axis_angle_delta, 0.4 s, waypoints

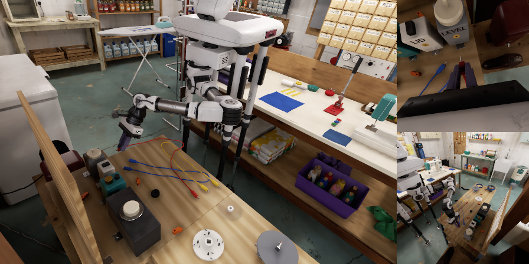R 708 -44 67, 51 -10 -85, -19 -98 0, 13. Base. Camera 1139 639 710, -68 -46 -58, -61 79 9

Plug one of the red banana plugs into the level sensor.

position: 1.9 -0.3 -0.8; rotation: -0.43 -0.71 0.55 0.3; gripper: 0.0
